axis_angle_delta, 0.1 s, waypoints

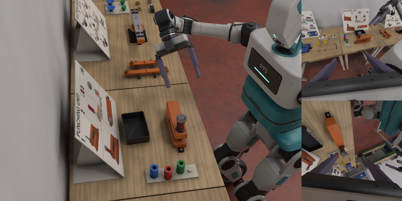R 450 -88 252, -5 75 -66, -80 37 47, 118. L 174 287 317, 65 -36 -67, -37 -92 14, 120. Base. Camera 958 847 1146, -27 -67 -69, -93 36 1

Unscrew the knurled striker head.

right position: 1.1 2.8 -1.0; rotation: -0.25 0.76 -0.60 18.2; gripper: 11.2
left position: 0.6 -1.3 -2.0; rotation: -0.10 0.66 -0.74 18.2; gripper: 9.6
base: 0.0 0.0 0.0
